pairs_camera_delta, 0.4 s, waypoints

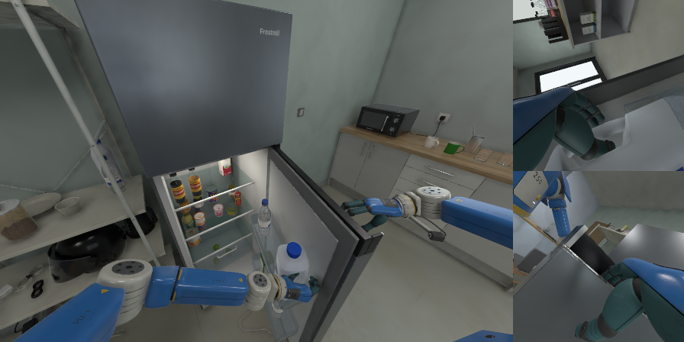R 287 164 525, -61 65 45, -79 -55 -27, 72, tips 15 3 124, 21 91 125, 4 90 125. L 170 385 616, 43 3 90, -86 -27 43, 36, tips 15 -21 125, 21 -72 125, 4 -72 126. Base. Head -6 32. Camera 1602, 0 -85 -52

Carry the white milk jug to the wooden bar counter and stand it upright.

R: position x=+0 y=+0 z=+0 grip=+1 thumb thumb_x=+0 thumb_y=+0 thumb_z=+0 index index_x=+0 index_y=+0 index_z=+0 middle middle_x=+0 middle_y=-1 middle_z=+0 | L: position x=-6 y=+3 z=-3 grip=-14 thumb thumb_x=+0 thumb_y=-3 thumb_z=-1 index index_x=+0 index_y=+2 index_z=+1 middle middle_x=+0 middle_y=+3 middle_z=+0 | base forward=+0 left=+0 turn_left=+0.0
